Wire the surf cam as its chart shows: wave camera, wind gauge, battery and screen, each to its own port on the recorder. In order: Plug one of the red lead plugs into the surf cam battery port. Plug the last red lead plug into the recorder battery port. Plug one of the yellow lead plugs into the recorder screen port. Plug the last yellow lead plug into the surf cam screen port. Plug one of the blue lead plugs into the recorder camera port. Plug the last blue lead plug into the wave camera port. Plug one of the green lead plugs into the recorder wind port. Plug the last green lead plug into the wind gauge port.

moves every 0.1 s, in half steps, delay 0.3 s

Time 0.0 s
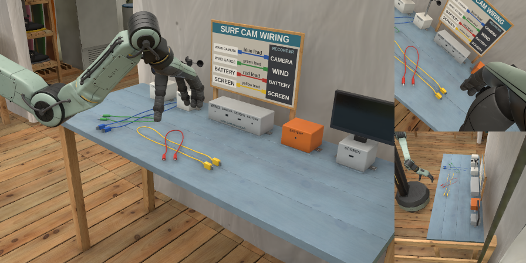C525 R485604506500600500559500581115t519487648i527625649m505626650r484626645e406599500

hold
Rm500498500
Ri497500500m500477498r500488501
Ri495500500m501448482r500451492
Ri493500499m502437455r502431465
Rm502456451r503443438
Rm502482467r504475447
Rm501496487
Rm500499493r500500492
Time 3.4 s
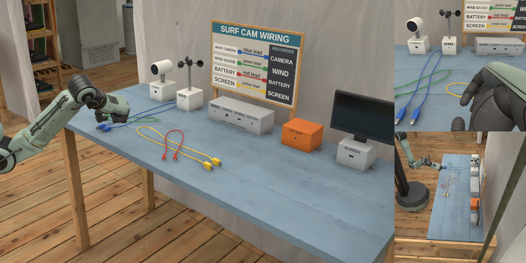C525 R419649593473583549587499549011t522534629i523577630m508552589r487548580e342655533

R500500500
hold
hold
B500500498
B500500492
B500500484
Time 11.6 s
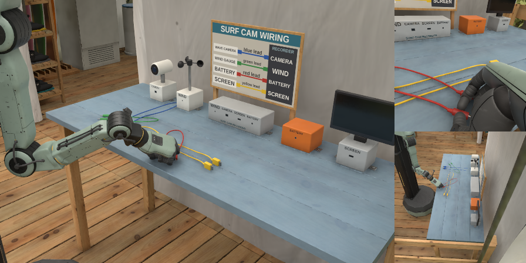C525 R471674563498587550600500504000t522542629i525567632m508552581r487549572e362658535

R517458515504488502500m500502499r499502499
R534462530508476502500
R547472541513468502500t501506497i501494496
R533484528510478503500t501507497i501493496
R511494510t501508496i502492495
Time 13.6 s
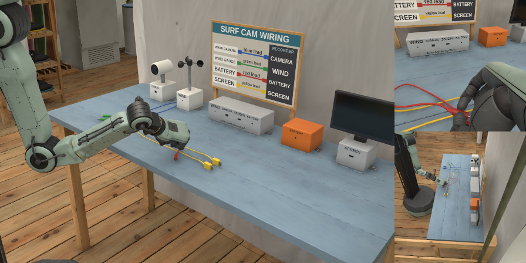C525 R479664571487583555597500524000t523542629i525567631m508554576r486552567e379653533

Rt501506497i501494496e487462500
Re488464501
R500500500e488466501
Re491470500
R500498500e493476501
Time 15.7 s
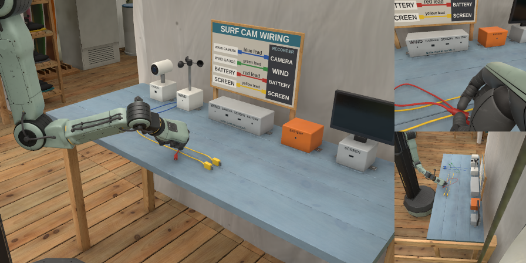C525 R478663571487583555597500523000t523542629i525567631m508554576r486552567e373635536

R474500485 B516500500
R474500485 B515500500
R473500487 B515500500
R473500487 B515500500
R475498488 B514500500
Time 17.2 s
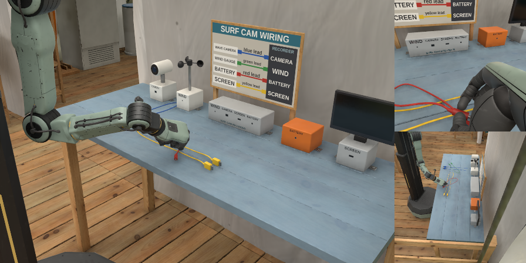C525 R479664571487583555597500523000t523542629i525567631m508554576r486552567e375635548

R504500504502496501500
R528494525505482503500
R555486547512466504500
R567484558513460504500t501507497i501493496
R567486558513460506500t501508496i501492496
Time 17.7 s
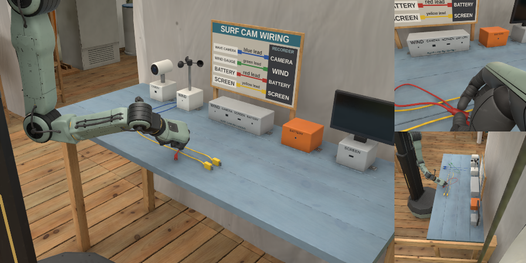C525 R479663572485582555596500526000t523542629i525567631m508554576r486552567e376635548

R563490558507458504500t501510495i501491495
R561496562502456501500t502511495i502490494
R560504563497458496500t502512494i502489493
R560510563493460492500
R558514562490460488500
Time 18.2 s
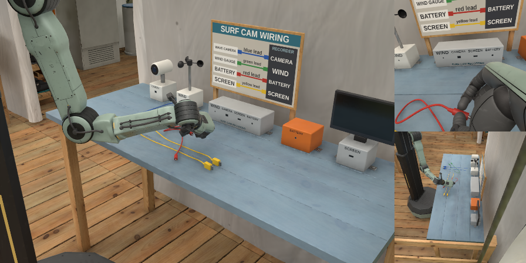C525 R495660587460576551579500561000t523542629i524567631m508554576r486552567e408633543

R554514558491462487500
R548514553494466486500
R543516548495470487500
R536520540495474488500
R530524533496478491500
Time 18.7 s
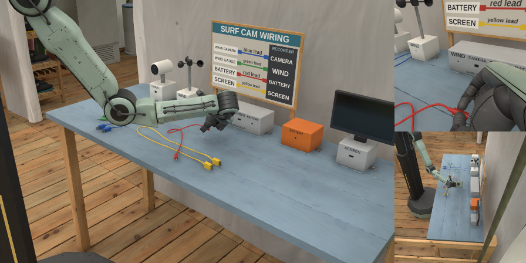C525 R511664603450582529550500587000t523542629i524567631m508554576r486552567e440620549

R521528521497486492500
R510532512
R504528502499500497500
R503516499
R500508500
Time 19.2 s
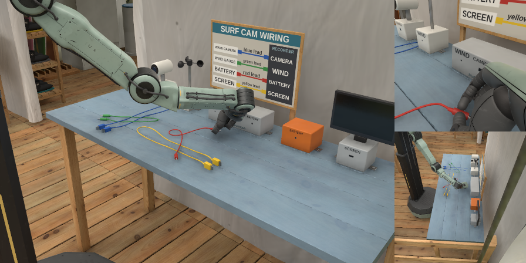C525 R519671611452586516531500595000t523542629i524567631m508554576r486552567e458605557

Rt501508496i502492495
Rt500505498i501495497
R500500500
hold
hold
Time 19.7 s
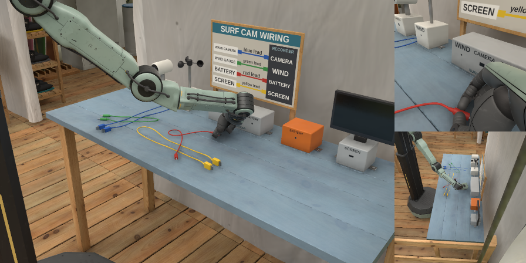C525 R519674611452587516531500595000t523542629i525567631m508554576r486552567e460603558

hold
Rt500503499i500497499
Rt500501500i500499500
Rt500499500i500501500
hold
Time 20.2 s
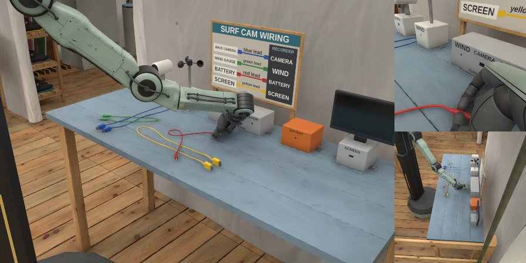C525 R519674611452587516531500595000t523542629i525567631m508554576r486552567e460603558

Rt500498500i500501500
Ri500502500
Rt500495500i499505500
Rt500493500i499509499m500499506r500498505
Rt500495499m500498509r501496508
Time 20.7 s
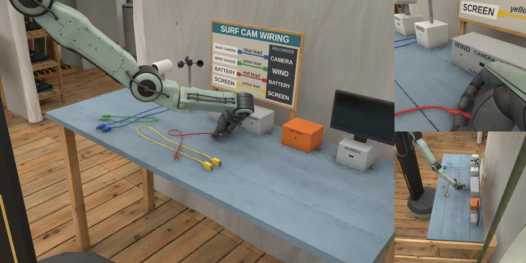C525 R519674611452587516531500595002t523541629i524568631m508554576r486552567e460603558

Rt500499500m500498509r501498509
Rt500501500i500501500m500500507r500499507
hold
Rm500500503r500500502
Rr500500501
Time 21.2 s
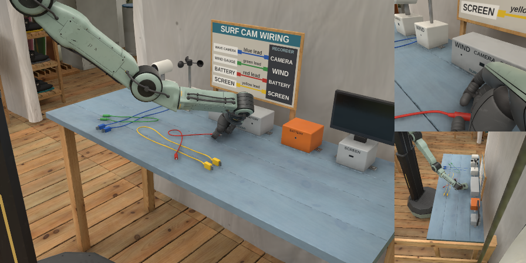C525 R519674611452587516531500595011t522535629i523577630m508552585r487549576e460603558

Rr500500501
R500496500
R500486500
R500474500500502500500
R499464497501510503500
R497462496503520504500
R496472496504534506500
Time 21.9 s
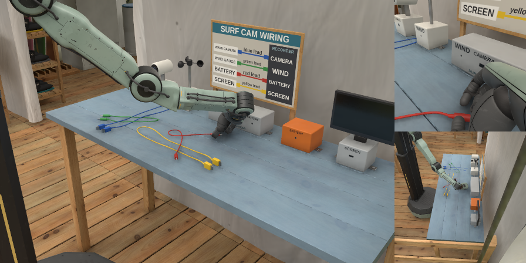C525 R519673611452587515531500595010t522535629i524577630m508552589r486548579e459604558

R492480494504546509500
R490486493506554510500
R489490495509560509500
R489494495511564510500
R487494494512564508500
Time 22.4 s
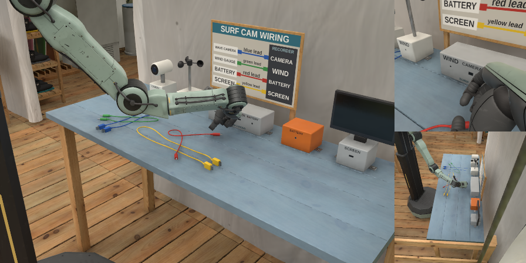C525 R518665611455584529554500584010t522535629i524577630m508552589r486548579e447615554

R487492494513566506500
R485492495513566504500
R484492496513562502500
R486494497513558502500
R489496499509552500500
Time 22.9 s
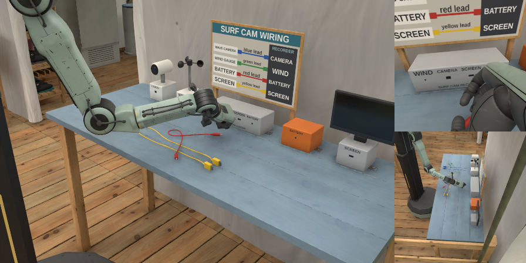C525 R516662610475577558592500539010t522535629i524577630m508552589r486548579e420630550

R489498499504546500500
R490498502503542499500
R490500502503540499500
R490504502500540500500
R492504503497538501500
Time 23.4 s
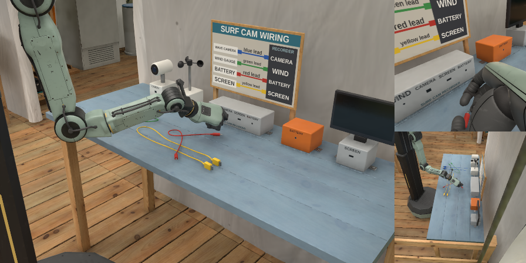C525 R514659610508572569599500487010t522535629i524577630m508552589r486548579e397635548

R491506504495538502500
R493506505495540502500
R493504505496542503500
R493506505496546504500
R491508504495554506500
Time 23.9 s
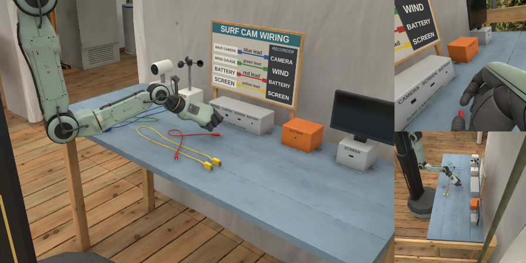C525 R513660610533572560587500452010t522536629i524577630m508552589r486548579e390635548

R490510506494562508500
R492510507494564508500
R494508508496566509500
R494508508497564510500
R494508508497558510500
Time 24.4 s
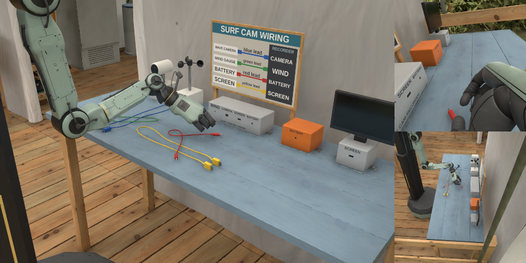C525 R511662609555576536554501416010t522536629i524577630m508552589r486548579e398634556

R496506504497544510500
R496502503498530508500
R497502501
hold
R500502500499500502500
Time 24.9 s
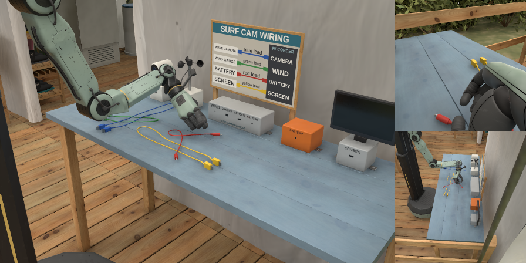C525 R510664610561580502503500400010t522535629i524577630m508552589r486548579e413627576

R500500500
R502500501
R513508500500504504500
R527516500502506510500
R539524502502508514500
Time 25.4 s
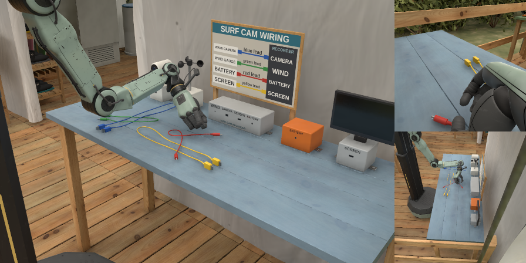C525 R509664610559581498496500400010t522535629i524577630m508552589r486548579e416625578

R544530502502510514500
R535532502502508510500
R520530501
R507520499501500503500
R501510498
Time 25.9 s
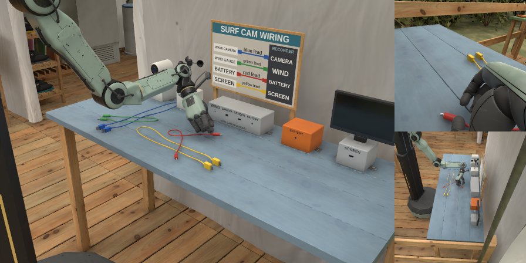C525 R517670610551586495490500401010t522535629i524577630m508552589r486548579e426619584

R500504500
hold
hold
Rt500501500i500498500
Rt500505500i501495500
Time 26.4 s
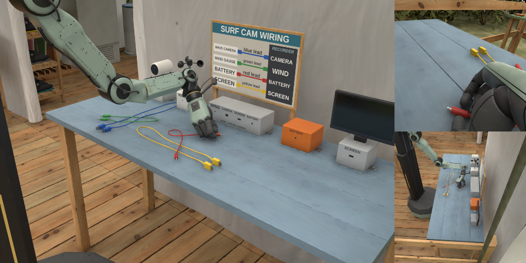C525 R520675610549587494488500401010t522535629i524577630m508552589r486548579e429617586

hold
Ri501495500
Ri500495500
Ri500495500
Rt500502500i500495500
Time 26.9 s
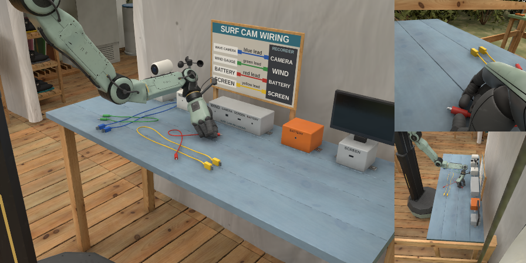C525 R520675610549587494488500401004t522540629i524573630m508552589r486548579e429617586

Rt500504500i501495500
Rt500505500i500499500
Rt500503498i501497498m500500499r500500499
Rt501507496i502492495m500500496r500500497
Rt501510494i502488493r500500496
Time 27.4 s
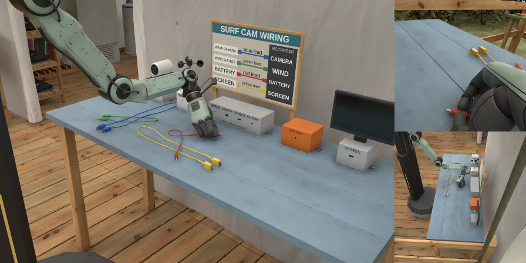C525 R520675610549587494488500401000t522542629i525567632m508552589r486548579e429617586

Rt501508495i501490494m500500496r500500496
Rt500505497i501494496m500500496r500500497
R500500500t500504498i501495497m500500496r500500497
Rm500500496r500501497
Rm500500496r500501497
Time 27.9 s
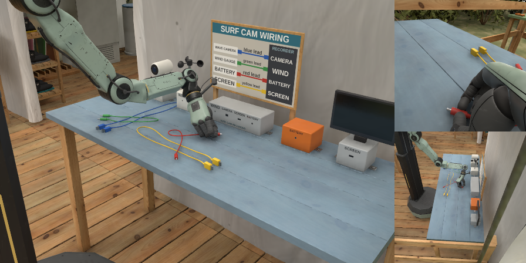C525 R520675610549587494488500401000t523542629i525567631m508552584r486548575e429617586

R500498500m500500496r500501497
R500490500
R501478498m500501498r500501497
R509466491499496497500
R521458481498490495500
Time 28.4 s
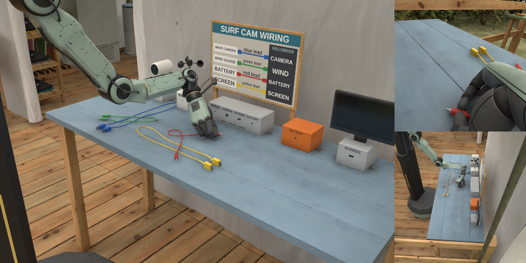C525 R520674610549587494488500401000t522542629i525567631m508552578r486550570e429617586

R543460463500480491500m500501499r500501499
R564466447500470487500
R579472432500464482500t500506497i501493496r500501500
R587476425503460481500t501507497
R590482422503458486500t501508496i502491495
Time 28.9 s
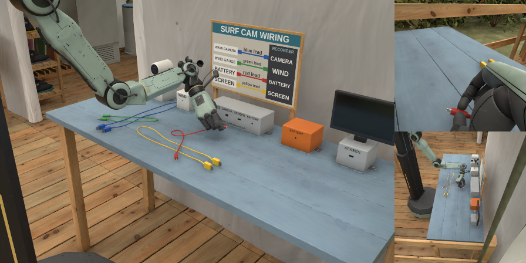C525 R527665604553585500500501400000t522542629i525567631m508554576r486551567e427620581

R593488421502458492500t501509496i502490494
R596498420496458503500t501510495
R597506421492456512500
R599510426490458515500
R596512434490462515500i502489493
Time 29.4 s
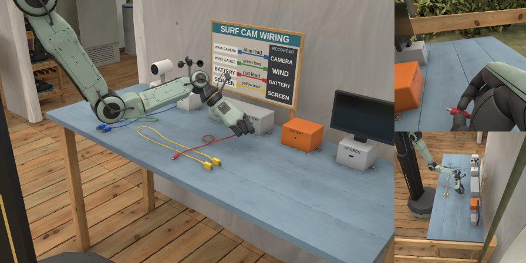C525 R552659585556579523538500407000t523542629i525567631m508554576r486552567e426625565

R583514454490468511500
R571512479492478507500
R552512508496488504500
R538508523
R522506522
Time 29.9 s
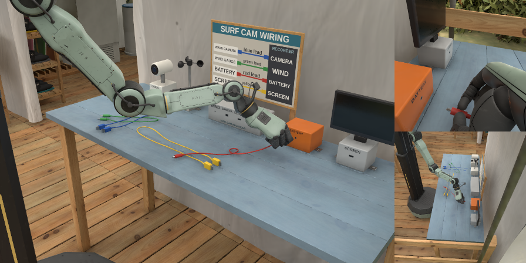C525 R576663569535588532568500426000t523542629i525567631m508554576r486552567e446616556

R511502514
R503502508500500500500t501508496i502491494
Rt500505498i501494497
Rt500504498i501495497
hold
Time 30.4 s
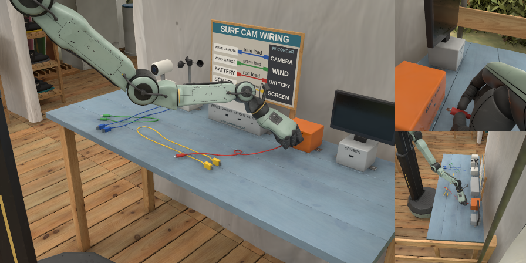C525 R584665573532589532570500429000t523542629i525567631m508554576r486552567e457606558

hold
R510498507
R517498515
R516498517
R510500512
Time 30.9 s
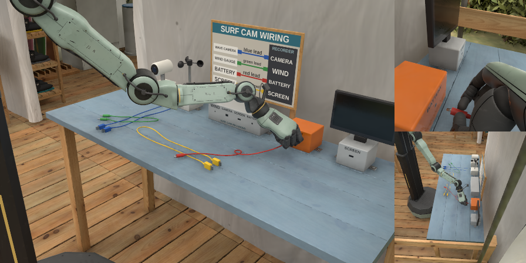C525 R584665573532589532570500429000t523542629i525567631m508554576r486552567e457606558

R507500508
R506498505
R506496505
R505498507
hold
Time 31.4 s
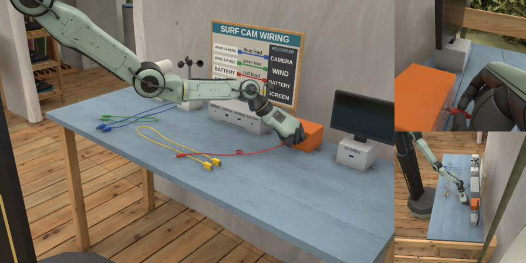C525 R587665577532589532570500429000t523542629i525567631m508554576r486552567e461601560

Rt501506498i501493496
Rt502507497i502492495
Rt502508497i502491495
R503498504t502511495i502489493
R504496506t503515492i503485490
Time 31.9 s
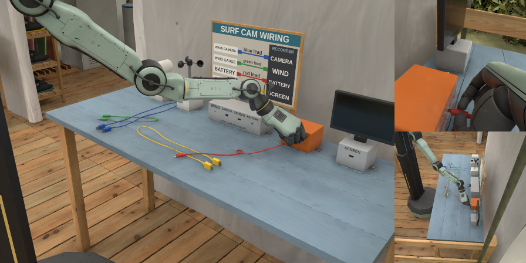C525 R588665577532589532570500429000t522542628i525567631m508554576r486552567e463599561

R504496509t503516492
R505496512t503517492i504483490
R507496513
R509496513
R508494515
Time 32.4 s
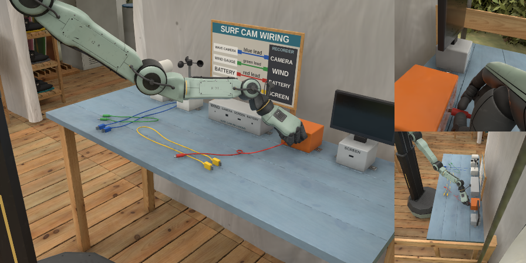C525 R588665578532589532570500429000t522542628i525567631m508554576r486552567e463599561

R509494518
R511496519
hold
R507494517498498499500
hold
